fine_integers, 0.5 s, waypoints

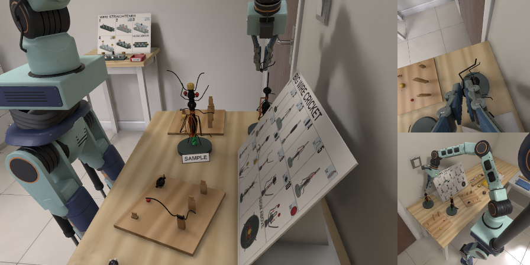R 613 113 253, 2 46 -89, 100 -4 0, 8. Base. Camera 532 -727 489, -12 86 -49, 99 12 -5
61298,11324,25334,-19992,-19225,-4896,768,0,0,0

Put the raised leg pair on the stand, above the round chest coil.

63641,13619,25220,-20024,-19223,-4962,6,-4,-2,-1
